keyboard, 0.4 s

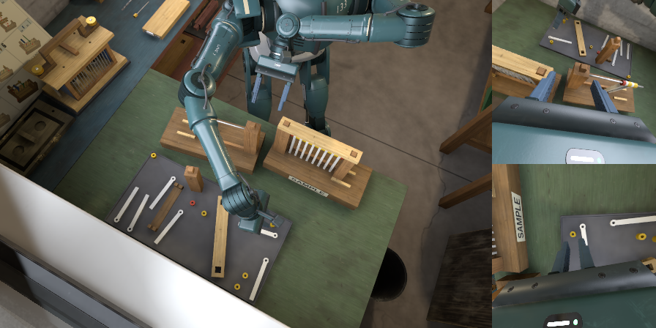R 72 941 218, 39 92 -2, -27 9 -96, 18. L 73 806 528, -25 66 -71, -95 -2 32, 68. Base. Camera 1907, 1 92 38, 100 -1 0

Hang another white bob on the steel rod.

R> d10 f46 s16 k2 e2 j7
